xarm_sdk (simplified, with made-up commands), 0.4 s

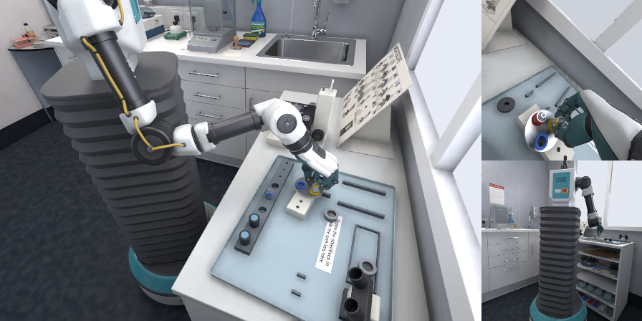R 491 -364 895, 0 1 -100, 91 -41 0, 13, tips 15 33 124, 24 60 126, 6 62 125, -10 41 57, -21 41 52. Base. Camera 224 -801 1382, 11 76 -65, 99 -16 -3
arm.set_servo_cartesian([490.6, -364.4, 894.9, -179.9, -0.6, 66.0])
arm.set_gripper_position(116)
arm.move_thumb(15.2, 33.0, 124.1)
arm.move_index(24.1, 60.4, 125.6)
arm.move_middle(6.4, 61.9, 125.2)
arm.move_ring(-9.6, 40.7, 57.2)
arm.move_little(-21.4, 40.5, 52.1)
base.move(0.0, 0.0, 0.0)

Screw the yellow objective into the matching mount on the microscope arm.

arm.set_servo_cartesian([491.2, -364.6, 895.0, -179.8, 0.0, 11.8])
arm.set_gripper_position(5)
arm.move_thumb(16.2, 43.7, 120.9)
arm.move_index(22.5, 53.4, 123.5)
arm.move_middle(6.1, 55.4, 122.5)
arm.move_ring(-10.2, 41.3, 56.4)
arm.move_little(-21.3, 41.1, 51.6)
base.move(0.0, -0.1, 0.0)
